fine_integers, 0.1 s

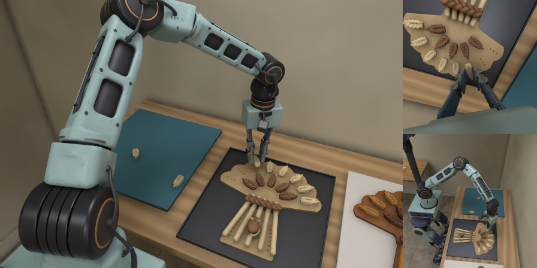R 550 -143 66, 1 0 -100, -55 83 -1, 21. Base. Camera -148 -301 674, 72 35 -60, 43 -90 -1
54986,-14274,6630,-9020,29994,-98,2073,0,0,0

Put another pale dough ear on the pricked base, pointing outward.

55085,-14264,5430,-9145,29938,37,2049,-3,-1,0
